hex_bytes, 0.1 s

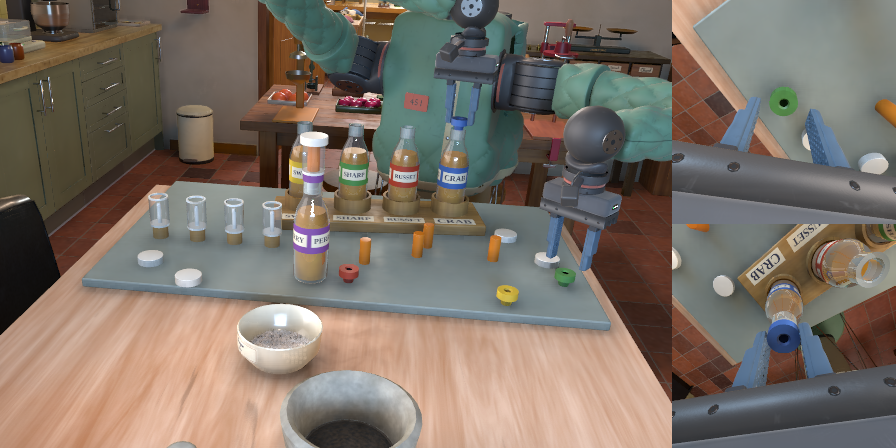R 254 292 1220, 0 100 0, -93 0 37, 32. L 407 454 953, 0 100 0, -68 0 73, 49. Base. Camera 1449, 2 40 92, 100 -4 0

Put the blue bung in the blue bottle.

7FC806822800800800CAB8008008008008008008D5800800800
